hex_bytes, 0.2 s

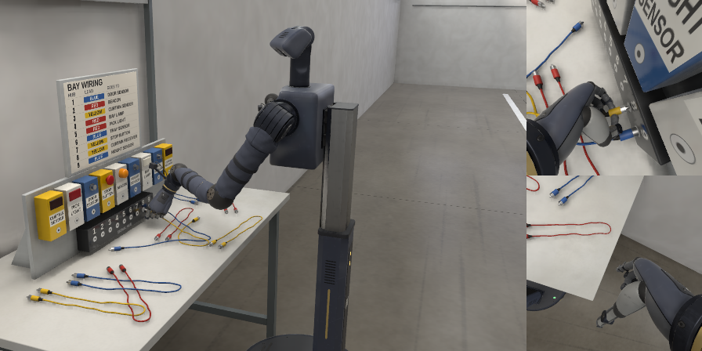R 41 595 2414, 40 84 -37, -76 53 38, 72, tips 15 -12 123, 15 106 124, 6 43 74, -10 40 67, -22 39 60. L -442 772 1986, -41 75 52, 31 -42 85, 2, tips 18 -35 105, 18 -58 107, 7 -45 62, -10 -43 56, -22 -42 51. Base. Camera 803, 1 29 96, 100 -2 0

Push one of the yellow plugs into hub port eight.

8008008008008008004138008008008008008008008008008008008008008008008258107F6800800800FFF800800800800800800800800800800800800800800800800800800
